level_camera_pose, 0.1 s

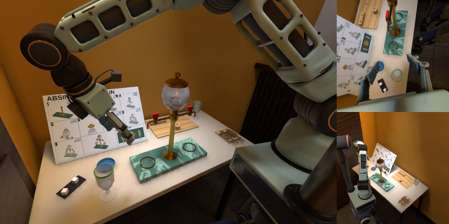R -140 287 399, 27 90 35, 79 0 -61, 94. Base. Camera 535, 3 46 89, 100 -6 0
R465572350527590535579500439094 B500500500

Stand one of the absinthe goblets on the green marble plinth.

R459582344526588539583501444094
